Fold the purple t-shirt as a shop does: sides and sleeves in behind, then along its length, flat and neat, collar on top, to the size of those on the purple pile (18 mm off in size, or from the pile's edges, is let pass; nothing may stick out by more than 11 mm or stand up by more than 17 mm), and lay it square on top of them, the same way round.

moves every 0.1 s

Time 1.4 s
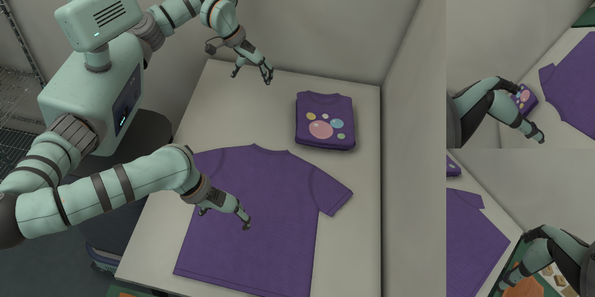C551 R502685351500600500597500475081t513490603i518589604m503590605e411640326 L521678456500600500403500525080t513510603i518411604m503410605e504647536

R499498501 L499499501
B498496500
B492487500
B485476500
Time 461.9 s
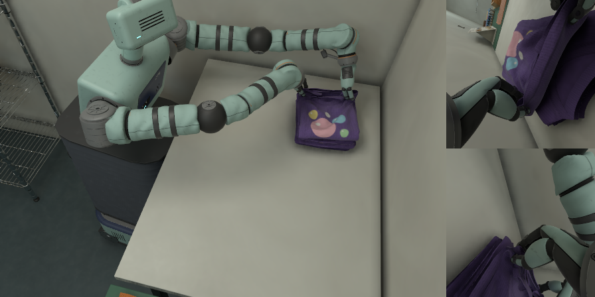C551 R572731498548587496514497599004t512531604i517547605m503548605e491692433 L611731493540592503515490598002t512469604i518453605m503454605e532703535

R497502503 L496502502
R497502503 L496502501
R498502503 L497503501
R498503503 L497503501
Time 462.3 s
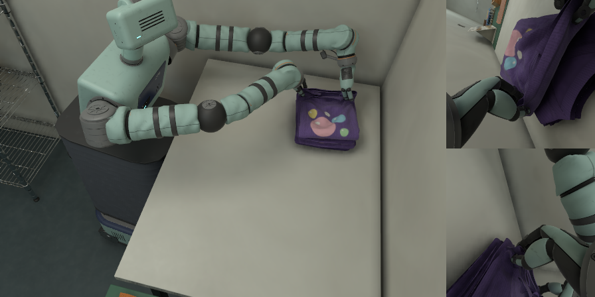C551 R572733500548587496514497599004t512531604i517547605m503548605e491693434 L611732494539592504514490598002t512469604i518453605m503454605e532704536

R498503503500501501500 L497503502501500501500
R497502504 L497503502
R497502503501500500500 L496502501
R497502502 L496501501
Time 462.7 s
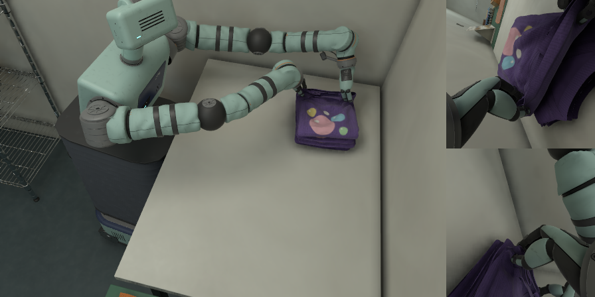C551 R572735502547588496515497599004t512531604i517547605m503548605e491694436 L611734495538592504514489598002t512469604i518454605m503454605e532705536

R498500501500500500500 L497501501
R498499501
hold
hold
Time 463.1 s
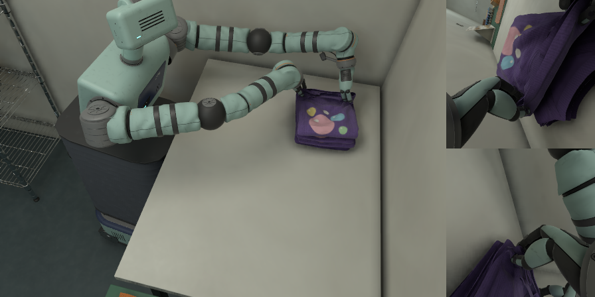C551 R572735502547588496515497599004t512531604i517547605m503548605e491695438 L611735495538592504514489598002t512469604i518454605m503454605e532705536

hold
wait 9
R497498500501500500500t501510497i500493498 L497499501t501490497i499506498
R497498501502500500500t501505499i500497499m500499500 Lt501496499i500502499m500499500
R498498501502500500500t501498500i500503500m500503500 L498498502t501502500i500496500m500495500
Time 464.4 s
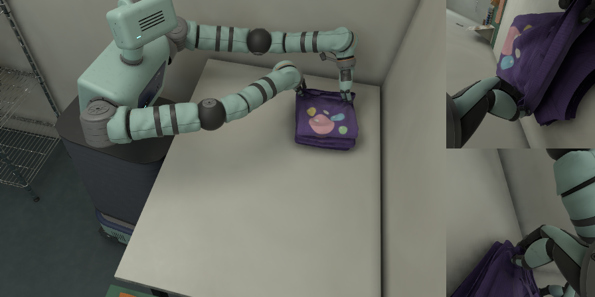C551 R572735503547588497515495599005t512530605i517547606m503548606e491695437 L611735495538592504514489598003t512469605i518453605m503453605e532705536

R498498501502500500500m500502500 L498498502501500501500i500497500m500496500
R498498501502499500500t501495500i500507500m500505500 L497498502t500506500i500493500m500494500
R498498501503499500500t500497500i501503500m500502500 L497498502t500504500i500496500m500497501
R497499501t500493500i500505500m500505500 L497497502t500506500i500493500m500495501
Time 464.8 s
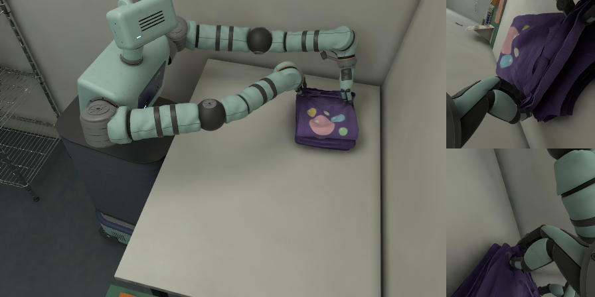C551 R572735504547588501514492599014t513526605i518553606m503553606e491696438 L612735497537593505515489598014t513474605i518447605m503448605e532704535

R497499501502500500500t500497500i500501500m500502500 L497497502501500500500t500502500m500497500
R498498501503500500500t500493500i500504500m500505500 L497498502t500504500i500493500m500495500
R498498501504500500500t500498500i500502500m500502500 L496498502502500500500t500502500i500498500m500497500
R498498501504500500500t500496500i500505500m500505500 L496498502502500500500t500505500i500497500m500495500
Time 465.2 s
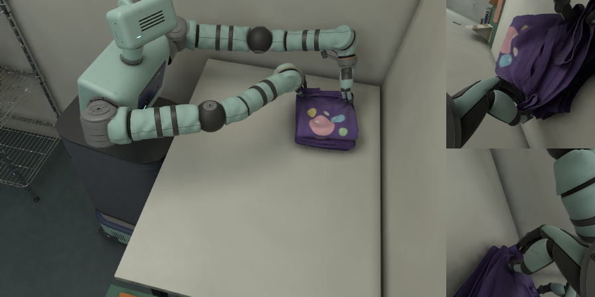C551 R573735505546589504514488598023t512521605i518556606m503557606e491697438 L612735497537593507515487598023t513478604i518441605m503443605e532702535

R497497501504500500500t501500500i500502500m500502500 L497498502502500500500t500503500i500499500m500497500
R497497501504500500500t500496500i500505500m500505500 L497498502503500500500t500505500i500496500m500495500
R498497501505500499500t500499500i500502500m500501500 L496497502503500500500t500502500i500498500m500498500
R498497501505500499500t500495500i500506500m500505500 L496497502503499500500t500505500i500495500m500495500
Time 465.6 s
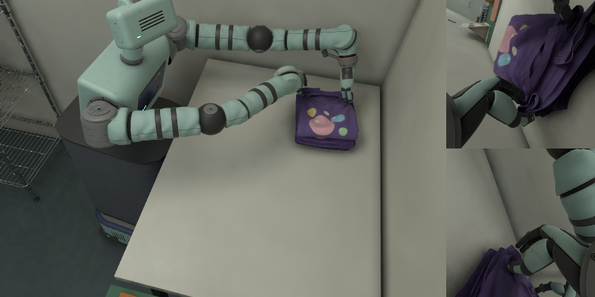C551 R573735506547588511514481597030t512518605i518561606m503561606e491699436 L612735499537592511515483597031t512482604i518438605m503439605e532700533

R497497501504500500500t500498500i500501500m500501500 L497497503503499500500t500503500i500498500m500498500
R497497501504500500500t500494500i500505500m500506500 L496497503502500500500t500505500i500496500m500495500
R498497500504500499500t501498500i500501500m500501500 L496497502502500499500t500502500i500499500m500498500
R498497500504500499500t501494500i500506500m500505500 L496497502503500499500t500505500i500496500m500495500
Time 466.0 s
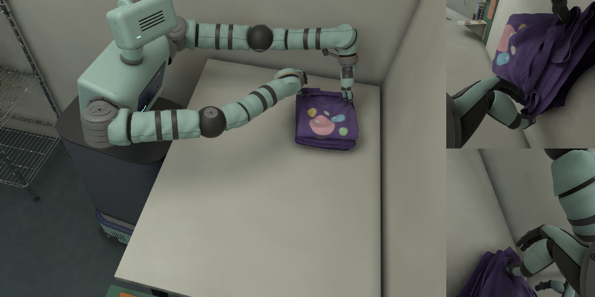C551 R573734507547587516514475596038t512514605i518565606m503565606e491700435 L613734500537592514514480597039t512486604i518435605m503434605e532699533

R497497501504500500500 L496497502503500500500
R497497501 Li500497500
Rt500499500
L495498501
